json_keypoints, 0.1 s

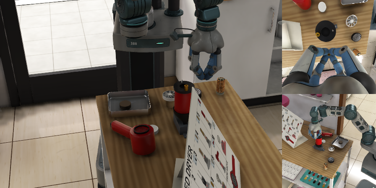R 624 224 202, 0 0 -100, -71 71 0, 6, tips 0 -12 156, 12 0 157, 0 12 157, -13 0 157. Base. Camera 1844 56 901, -84 -2 -53, -1 100 -3
{"arm": {"points": [624.8, 223.4, 322.2, 633.5, 214.5, 202.1, 615.3, 232.7, 202.2], "thumb": [0.0, -12.4, 156.2], "index": [12.0, 0.0, 156.9], "middle": [0.0, 12.3, 157.2], "ring": [-12.7, 0.0, 156.8]}, "base": [0.0, 0.0, 0.000]}

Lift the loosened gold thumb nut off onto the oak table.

{"arm": {"points": [630.5, 256.0, 297.2, 633.7, 246.5, 177.2, 627.1, 265.4, 177.2], "thumb": [0.0, 4.5, 146.1], "index": [-14.9, 0.0, 138.1], "middle": [0.0, -15.6, 137.8], "ring": [14.3, 0.0, 138.6]}, "base": [0.1, 0.0, 0.000]}
